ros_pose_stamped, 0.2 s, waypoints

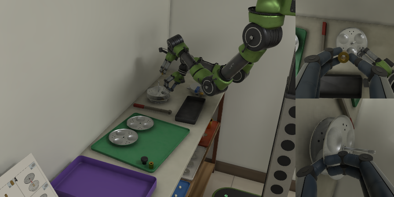R 648 -195 76, 59 66 -48, 31 36 88, 0, tips 0 -28 147, 12 -23 114, -12 -22 115. L 626 -133 219, 37 0 -93, 0 -100 0, 11, tips 0 15 145, 12 -13 147, -12 -14 146. Base. Camera 6 1626 964, 34 -83 -45, -92 -39 2
right_pose: {position: {x: 0.6477, y: -0.1955, z: 0.0759}, orientation: {x: 0.304, y: 0.803, z: 0.478, w: 0.184}}
right_gripper: {position: 0.0000}
right_thumb: {thumb_x: 0.0000, thumb_y: -0.0277, thumb_z: 0.1470}
right_index: {index_x: 0.0115, index_y: -0.0228, index_z: 0.1136}
right_middle: {middle_x: -0.0115, middle_y: -0.0222, middle_z: 0.1145}
left_pose: {position: {x: 0.6265, y: -0.1328, z: 0.2194}, orientation: {x: 0.982, y: 0.001, z: 0.191, w: 0.000}}
left_gripper: {position: 0.0113}
left_thumb: {thumb_x: 0.0000, thumb_y: 0.0146, thumb_z: 0.1450}
left_index: {index_x: 0.0115, index_y: -0.0135, index_z: 0.1470}
left_middle: {middle_x: -0.0115, middle_y: -0.0141, middle_z: 0.1461}
base: {forward: 0.0000, left: 0.0000, turn_left: 0.000}

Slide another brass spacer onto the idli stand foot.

right_pose: {position: {x: 0.6475, y: -0.1954, z: 0.0769}, orientation: {x: 0.305, y: 0.803, z: 0.478, w: 0.184}}
right_gripper: {position: 0.0124}
right_thumb: {thumb_x: 0.0000, thumb_y: -0.0487, thumb_z: 0.1450}
right_index: {index_x: 0.0115, index_y: -0.0128, index_z: 0.1257}
right_middle: {middle_x: -0.0115, middle_y: -0.0122, middle_z: 0.1265}
left_pose: {position: {x: 0.6269, y: -0.1327, z: 0.2189}, orientation: {x: 0.982, y: 0.001, z: 0.191, w: 0.000}}
left_gripper: {position: 0.0007}
left_thumb: {thumb_x: 0.0000, thumb_y: 0.0061, thumb_z: 0.1419}
left_index: {index_x: 0.0115, index_y: -0.0037, index_z: 0.1436}
left_middle: {middle_x: -0.0115, middle_y: -0.0066, middle_z: 0.1433}
base: {forward: -0.0001, left: 0.0002, turn_left: 0.000}
